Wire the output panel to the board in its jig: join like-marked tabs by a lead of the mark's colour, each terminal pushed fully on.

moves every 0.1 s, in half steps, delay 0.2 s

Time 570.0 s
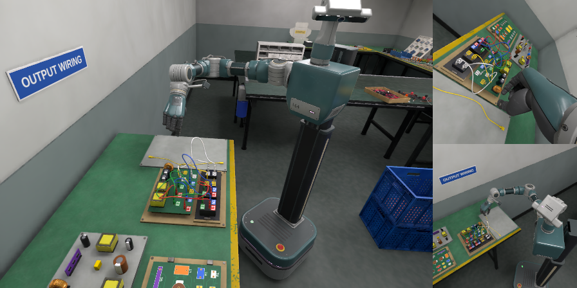C532 R467615444489599500497500400006t515533624i515561626m505547600r489545591l477544579e498579543

R461534495499500531500m500501502r500500501l500500501e509550498
R458532502499502531500r500500501l500500501e512552499
R456532509499504531500m500501502r500500501e517554502
R455532514499504531500i499501500r500500501l500500501e521554504
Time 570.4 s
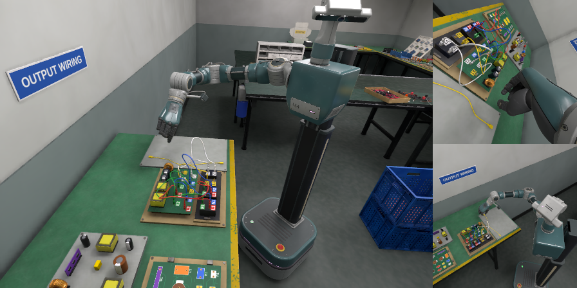C532 R456623442467594499497498400005t515533624i516559626m505547603r489545593l477544580e500589542

R458532520503506530500r500500501e522552506
R461530528504508528500m500501502r500500501l500500501e523548507
R466526531504506525500r500500501e524542512
R472522532504506522500r500500501l501500501e524536512
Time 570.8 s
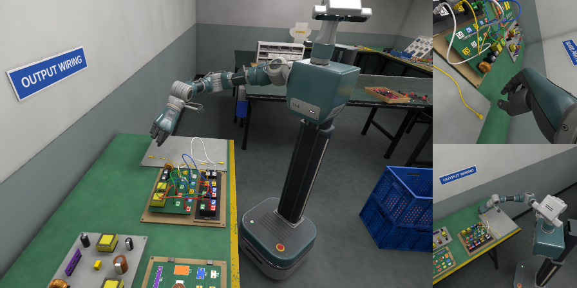C532 R447629446450586501494498400005t515533624i516560626m505547604r489545594l477543581e505600543

R476518528503506518500m500501502r500500501l501500501e520530510
R484514522503506513500r500500501e515522506
R491508515503504508500r500500501l501501501e511514504
Rm500501502r500500501l501501501
